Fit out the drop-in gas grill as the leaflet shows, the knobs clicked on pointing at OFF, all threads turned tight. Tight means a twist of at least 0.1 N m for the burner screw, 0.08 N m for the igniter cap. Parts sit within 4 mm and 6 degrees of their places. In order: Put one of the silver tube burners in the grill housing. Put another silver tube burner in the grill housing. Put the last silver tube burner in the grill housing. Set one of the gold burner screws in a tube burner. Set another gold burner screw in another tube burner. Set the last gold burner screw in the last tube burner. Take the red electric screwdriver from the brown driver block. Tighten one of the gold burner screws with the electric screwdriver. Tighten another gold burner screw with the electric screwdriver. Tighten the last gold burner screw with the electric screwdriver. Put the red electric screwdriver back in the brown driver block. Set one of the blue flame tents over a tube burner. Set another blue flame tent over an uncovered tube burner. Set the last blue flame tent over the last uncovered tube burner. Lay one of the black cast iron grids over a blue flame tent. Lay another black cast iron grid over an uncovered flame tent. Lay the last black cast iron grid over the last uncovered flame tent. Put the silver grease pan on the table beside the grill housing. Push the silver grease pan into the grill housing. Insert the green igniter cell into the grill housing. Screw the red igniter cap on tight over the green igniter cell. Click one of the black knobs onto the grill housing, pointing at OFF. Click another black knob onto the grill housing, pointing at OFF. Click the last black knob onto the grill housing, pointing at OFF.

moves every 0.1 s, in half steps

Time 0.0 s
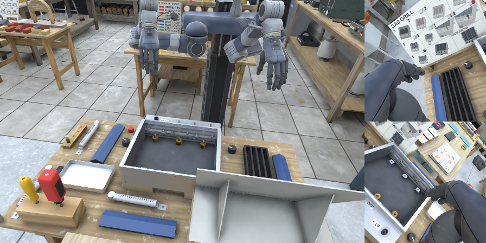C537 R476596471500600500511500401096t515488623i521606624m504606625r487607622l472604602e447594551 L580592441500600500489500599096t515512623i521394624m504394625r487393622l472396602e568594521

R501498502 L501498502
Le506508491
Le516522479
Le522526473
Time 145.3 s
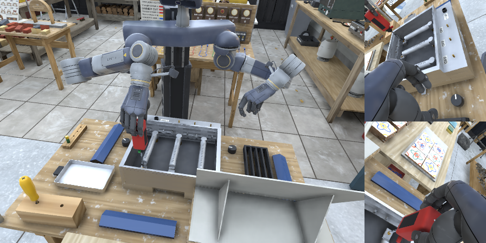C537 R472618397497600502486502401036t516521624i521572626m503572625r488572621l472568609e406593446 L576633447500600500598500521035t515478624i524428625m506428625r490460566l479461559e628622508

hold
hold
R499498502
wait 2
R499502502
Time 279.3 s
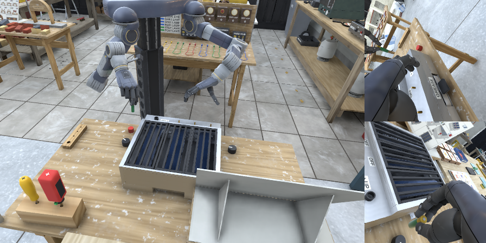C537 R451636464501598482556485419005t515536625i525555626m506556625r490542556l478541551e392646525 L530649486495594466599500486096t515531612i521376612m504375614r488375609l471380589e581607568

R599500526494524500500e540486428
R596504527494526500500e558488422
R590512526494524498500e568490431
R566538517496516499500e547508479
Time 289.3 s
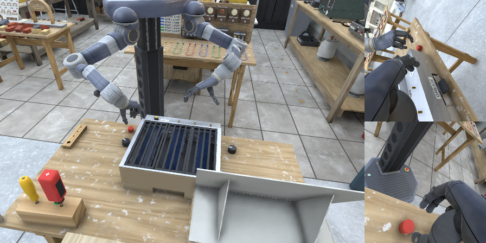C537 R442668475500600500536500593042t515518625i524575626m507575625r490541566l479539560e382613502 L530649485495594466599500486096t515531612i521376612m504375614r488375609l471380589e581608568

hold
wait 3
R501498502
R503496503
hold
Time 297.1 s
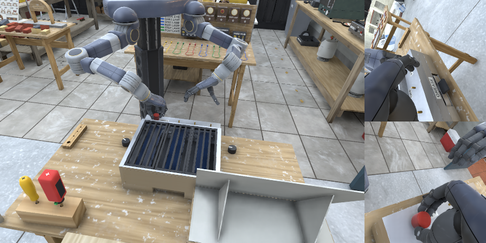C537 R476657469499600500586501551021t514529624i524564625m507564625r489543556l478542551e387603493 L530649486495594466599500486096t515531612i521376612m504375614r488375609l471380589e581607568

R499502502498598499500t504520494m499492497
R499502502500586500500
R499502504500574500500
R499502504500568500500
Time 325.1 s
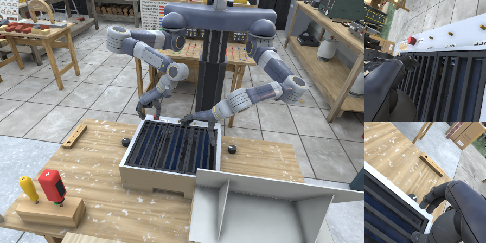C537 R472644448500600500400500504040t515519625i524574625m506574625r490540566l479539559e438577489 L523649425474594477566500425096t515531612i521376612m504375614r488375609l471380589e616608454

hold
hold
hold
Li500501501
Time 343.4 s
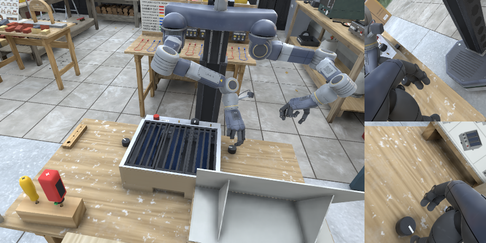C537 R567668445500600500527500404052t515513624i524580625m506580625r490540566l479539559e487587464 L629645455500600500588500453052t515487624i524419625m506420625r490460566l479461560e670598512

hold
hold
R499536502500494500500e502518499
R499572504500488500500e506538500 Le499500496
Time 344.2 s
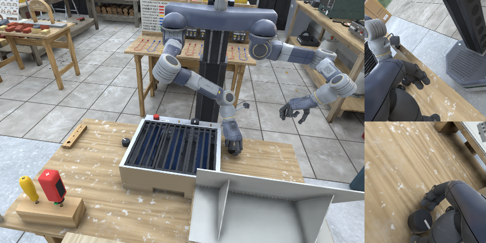C537 R567683445500600500532500405052t515513624i524580625m506580625r490540566l479539559e488595464 L629645455500600500588500453052t515487624i524419625m506420625r490460566l479461560e670598512

hold
R499498502
Rt500505500i500496500m500496500
Rt500506500i500495500
Rm500496500
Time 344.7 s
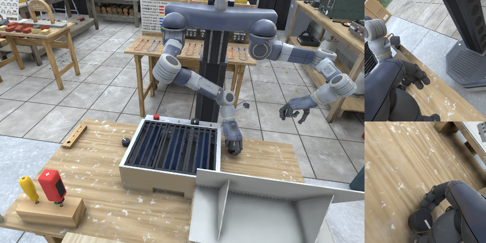C537 R567683445500600500532500405046t515516624i524577625m506577625r490540566l479539559e488595464 L629645455500600500588500453052t515487624i524419625m506420625r490460566l479461560e670598512

Rt500504500i500495500m500496500
Rt500504500i500495500m500496500
Rm500496500
Rt500503500i500496500m500496500
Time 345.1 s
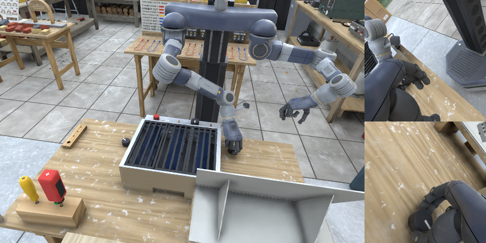C537 R567683445500600500532500405037t515521624i524572625m506572625r490540566l479539559e488595464 L629645455500600500588500453052t515487624i524419625m506420625r490460566l479461560e670598512

Rt500499500i500501500m500496500
Ri500501500m500496500
Rt500507499i500496500m500498500
Rt501522495i499489498m500493498r500500498l500500498
Rt502525494i499488497m500492497r500500497
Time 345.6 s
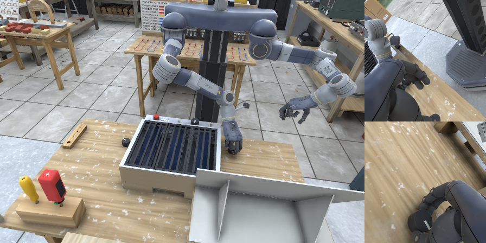C537 R567683445500600500532500405034t515522624i524570626m506570625r490540565l479539559e488595464 L629645455500600500588500453052t515487624i524419625m506420625r490460566l479461560e670598512

Rt501519496i499491498m500493497l501500497
Rt502522494i498490497m500491496r500500497
Rt503525493i498488497m500489496r500500497l501501498
Rt503526492i498487497l500500498
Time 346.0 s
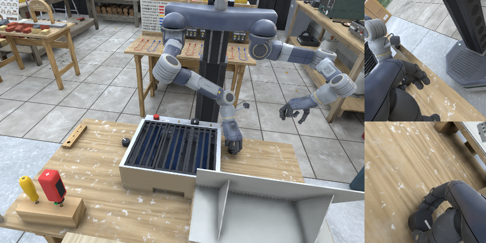C537 R567683445500600500532500405032t515523624i524570625m506570625r490540562l479539556e488595464 L629645455500600500588500453052t515487624i524419625m506420625r490460566l479461560e670598512

Rt503528491i498485496m500486495r500500497l500500498
Rt503529491l500500498
Ri498484496r500501497l500501498
Rt503530490m499485495l500501498
R499500502t503531490r499501498
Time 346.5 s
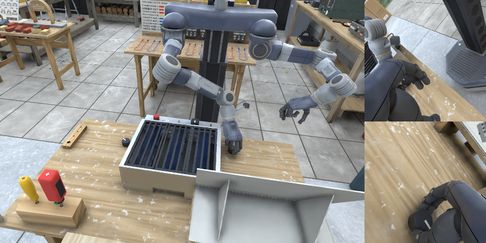C537 R567683445500600500532500405032t515523624i524570625m506570625r491541558l479540553e488595464 L629645455500600500588500453052t515487624i524419625m506420625r490460566l479461560e670598512

Rt503531489i498483495r499501498l500501499
Rt504532489m500485494l500501499
Rt504534488i498482495m500484494r500501499
Rt504535487i498482494r500502499
R499484502500494500500t505537486i497481494m499482493
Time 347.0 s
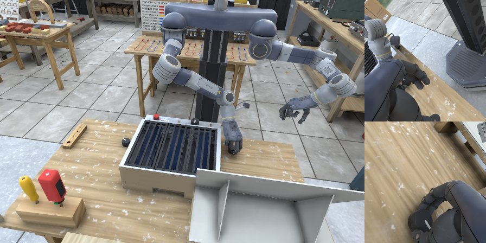C537 R567683445500600500532500405031t515523624i524569625m506569625r490543556l478541551e488595464 L629645455500600500588500453052t515487624i524419625m506420625r490460566l479461560e670598512

R499456502500488500500
R498440501500480500500e475450502 Le499500496
R497442503500470500500e474448504
R497448503500464500500e469450506
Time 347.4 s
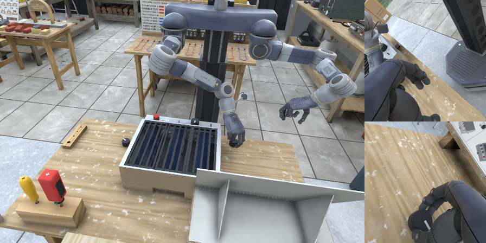C537 R567672445500600500546500411031t516523624i523569625m505569625r490543556l478541551e483586465 L629645455500600500588500453052t515487624i524419625m506420625r490460566l479461560e670598512

R499450502501464498500e469454508
R499450502501464498500e477452510
R498450501500464500500
R495452503500464500500t503537485m501484493
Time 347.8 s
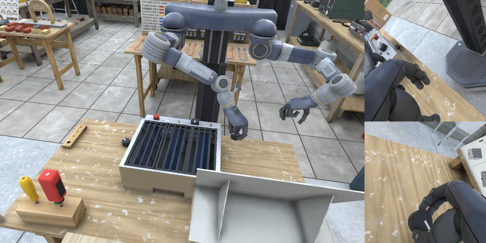C537 R567660445500600500571500430031t516523624i523569625m505569625r490543556l478541551e478575467 L629645455500600500588500453052t515487624i524419625m506420625r490460566l479461560e670598512

R493456504500464500500
R490460508500464500500
R487464509501464498500
R483466510501462498500
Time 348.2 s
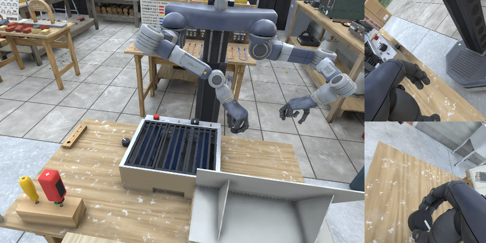C537 R565652446500600500588500452031t516523624i523570625m506569625r490543556l478541551e471569470 L629645455500600500588500453052t515487624i524419625m506420625r490460566l479461560e670598512

R478470513500462500500
R473476516500464500500
R471478517500464500500e463536509
R468480520500462500500e466536510
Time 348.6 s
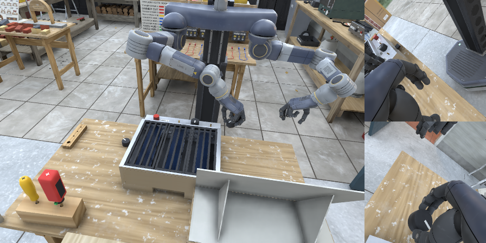C537 R560647449501600500597499475031t516523624i523570625m506569625r490543556l478541551e461575472 L629645455500600500588500453052t515487624i524419625m506420625r490460566l479461560e670598512

R465484522500462500500
R461488523500462500500
R458492524499464502500t502537486m500483493
R458494524499464502500
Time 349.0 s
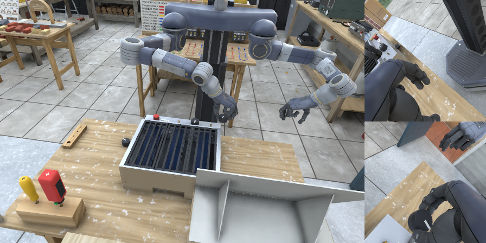C537 R552644453500600500600500503031t515523624i523570625m506569625r490543556l478541551e453583475 L629645455500600500588500453052t515487624i524419625m506420625r490460566l479461560e670598512

R458494524502462501500e480522511
R461498521502464501500
R468504518500464500500
R473526518500472500500
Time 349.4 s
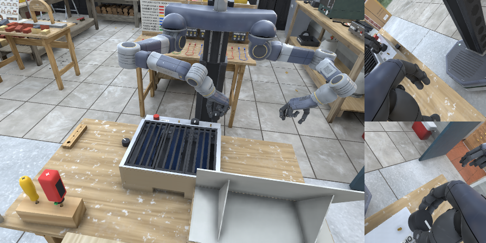C537 R543645458501600500594499533031t514523624i523569625m506570625r490543556l478541551e449588478 L629645455500600500588500453052t515487624i524419625m506420625r490460566l479461560e670599512

R476556514500486500500e492532506
R482556512499494502500
R492526506
R497504503
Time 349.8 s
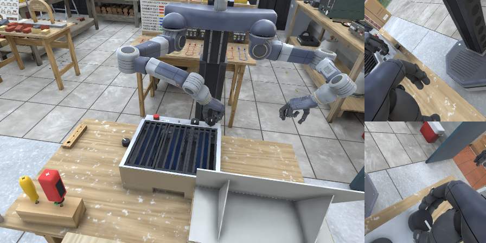C537 R540653460500600500593500538031t514524624i523569625m506570625r490543556l478541551e448593479 L629645455500600500588500453052t515487624i524419625m506420625r490460566l479461560e670598512

hold
hold
R498500499502504501500
R496504499504508499500t505537486i498481494m499482493
R498508501
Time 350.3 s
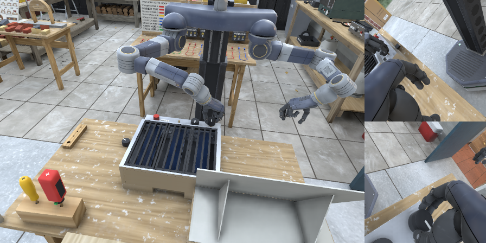C537 R540654459500600502594500535031t514524624i524569625m506570625r490543556l478541551e448594479 L629645455500600500588500453052t515487624i524419625m506420625r490460566l479461560e670598512

R498510501502502501500
R499512502
R499512502
hold
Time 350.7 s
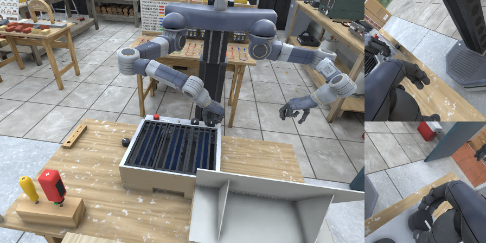C537 R540657459499600503594500534031t514524624i524569625m506570625r490543556l478541551e448595479 L629645455500600500588500453052t515487624i524419625m506420625r490460566l479461560e670598512

hold
hold
R499500504
R499504504t506537486
R498510501
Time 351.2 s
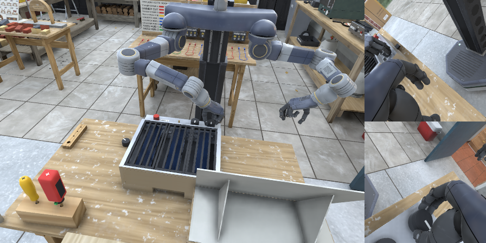C537 R540657459499600503594500534031t514524624i524569625m506570625r490543556l478541551e448596479 L629645455500600500588500453052t515487624i524419625m506420625r490460566l479461560e670598512

R498512501
R498516501
R498522501
R497522503
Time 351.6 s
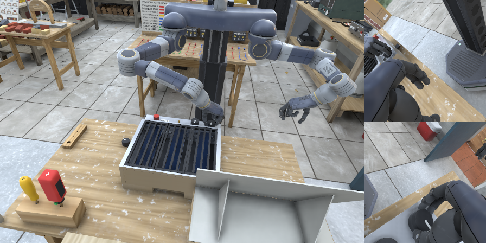C537 R540658459500600502594499534031t515523624i524569625m506569624r490543556l478541551e448597479 L629645455500600500588500453052t515487624i524419625m506420625r490460566l479461560e670598512

R497518503
R497510503
R497502503e502496499
R497496503e500494500
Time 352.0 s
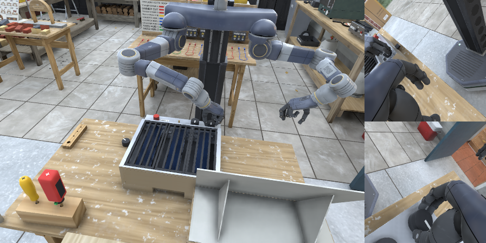C537 R540658459499600502594500534031t515523624i524569625m506569625r490543556l478541551e448596479 L629646455500600500588500453052t515487624i524419625m506420625r490460566l479461560e670598511

R497492503e500496500
R497492503e500498500
Re500498500
Rt504536486
hold
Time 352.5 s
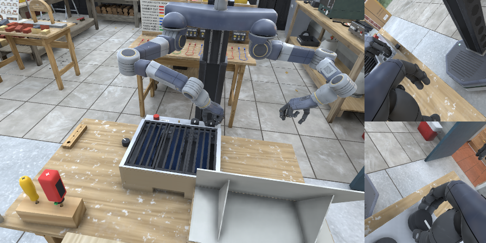C537 R540658459499600503594500534031t515524624i524570625m506570625r490543556l478541551e448596479 L629645455500600500588500453052t515487624i524419625m506420625r490460566l479461560e670598512

Rt503528491i498485496m500486495
R499496504t501510498i499495499m500495499
R499498504t500499500i500501500m500501500
Rt500498500i500502500m500502500
R498500501t500498500i500503500m500503500
R498500501t501497500i500504500m500504500
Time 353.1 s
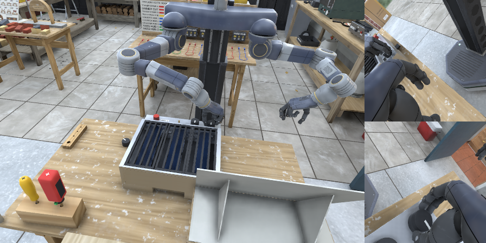C537 R540658459500600503594500534037t515521624i524573626m506573626r490543556l478541551e448596479 L629645455500600500588500453052t515487624i524419625m506420625r490460566l479461560e670598512

R498498501t500490500i500510500m500511500r500498504l500500503
R498484501t500492500i500507500m500508500l500499503
R498470501t500495500m500504500r500498507l501498506
R499456504r500500504e498476499
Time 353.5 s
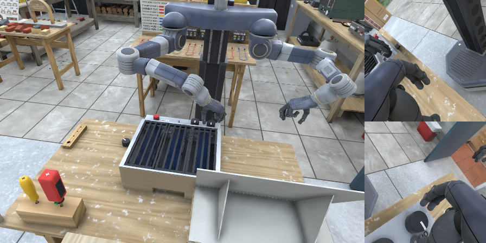C537 R540653459500600503594499534053t515513625i524580626m506581626r490541561l479540556e448595479 L629645455500600500588500453052t515487624i524419625m506420625r490460566l479461560e670598512

R499452504r500500504l500500503e501472498
R499468502r500500502l500500502e498480499
Rt500501500r500500502l500500502
Rr500500502
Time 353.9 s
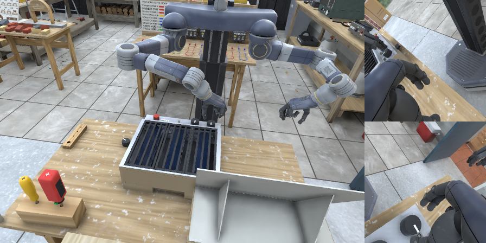C537 R540648459500600502594500534053t515513625i524580626m506580626r490541565l479539559e448590479 L629645455500600500588500453052t515487624i524419625m506420625r490460566l479461560e670599512

hold
R491500502500502500500r500499501
R463498500500514500500 L499498504
R433496497500528500500
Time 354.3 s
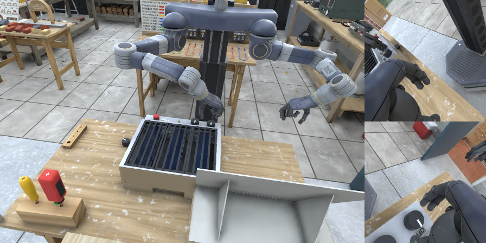C537 R535648459500600503596500527052t515513625i524580626m506580626r490540566l479540559e444590481 L629645455500600500588500453052t515487624i524419625m506420625r490460566l479461560e670598512

R420496497498534499500e433488567
R418496497498534499500e441484567
R419496495500534500500e446492571
R421496496500534500500e454492571
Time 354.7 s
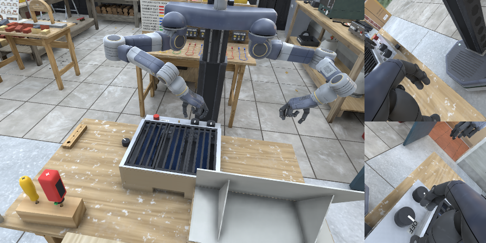C537 R519647457501600502600499503052t515513625i524580626m506580626r490540566l479540559e430588497 L629645455500600500588500453052t515487624i524419625m506420625r490460566l479461560e670598512

R421496496500534500500e458492574
R421494496500534500500e464492573
R420496497499534502500e471490571
R420498497499534502500e478486569
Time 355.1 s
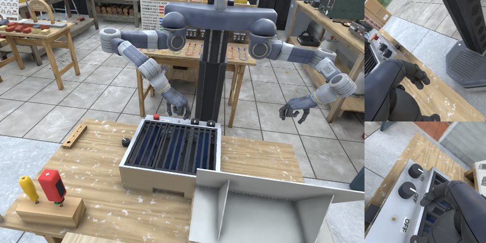C537 R499646456501600502597500474052t515513625i524580626m506580626r490540566l479540559e422586514 L629645455500600500588500453052t515487624i524419625m506420625r490460566l479461560e670598512

R421496496500534500500e483490566
R421494496500534500500e485494566
R421494496499534502500e490490560
R419496495499534502500e493492558
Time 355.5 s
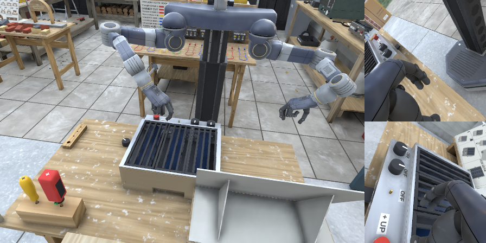C537 R481645455501600501586500449052t515513625i524580626m506580626r490540566l479540559e418584529 L629645455500600500588500453052t515487624i524419625m506420625r490460566l479461560e670598512

R421496494500534500500e497490551
R421496494500534500500
R421496496499534502500
R421494496499534502500e501488542
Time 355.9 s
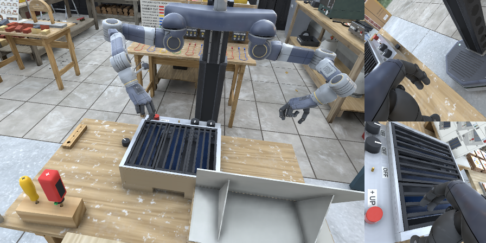C537 R466644453501600501572500431052t515513625i524580626m506580626r490540566l479540559e418582540 L628645455500600500588500453052t515487624i524419625m506420625r490460566l479461560e670599512

R424498497499534502500e503486536
R428502498500534500500e503490528
R435510497500534500500e503492521
R445522498499534502500e502492515
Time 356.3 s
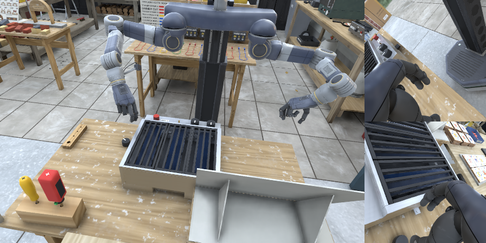C537 R448646452501600501549500413052t515513625i524580626m506580626r490540566l479540559e418580547 L628645455500600500588500453052t515487624i524419625m506420625r490460566l479461560e670598512

R455532498499534502500e502492509
R465540499499534502500e501490502
R475552500499534502500e501488488
R485562500499534502500e500482475
